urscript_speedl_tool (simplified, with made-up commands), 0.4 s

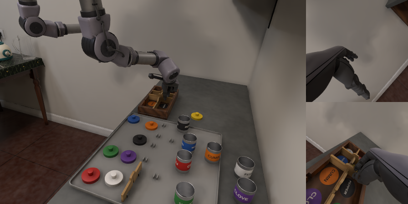R 88 455 912, -3 100 6, 25 -5 97, 0, tips 15 39 123, 21 53 126, 5 53 125, -12 43 55, -28 40 51. L -298 372 1299, -31 89 33, -50 14 -85, 96, tips 15 12 123, 26 -105 124, 5 -106 125, -16 -106 122, -40 -102 103. Base. Camera 503, 2 47 88, 100 -5 0

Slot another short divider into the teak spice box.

right: speedl(in_tool([-0.001, -0.001, 0.019, 0.00, 0.00, 0.00]), a=5)
right: rq_move(255)
right: set_thumb([0.000, 0.000, 0.000])
right: set_index([0.000, 0.000, 0.000])
right: set_middle([0.000, 0.000, 0.000])
right: set_ring([0.000, 0.000, 0.000])
right: set_little([0.000, 0.000, 0.000])
left: speedl(in_tool([0.000, 0.000, 0.000, 0.00, 0.00, 0.00]), a=5)
left: rq_move(0)
left: set_thumb([0.000, 0.000, 0.000])
left: set_index([0.000, 0.000, 0.000])
left: set_middle([0.000, 0.000, 0.000])
left: set_ring([0.000, 0.000, 0.000])
left: set_little([0.000, 0.000, 0.000])
set_base([0.000, 0.000, 0.000])
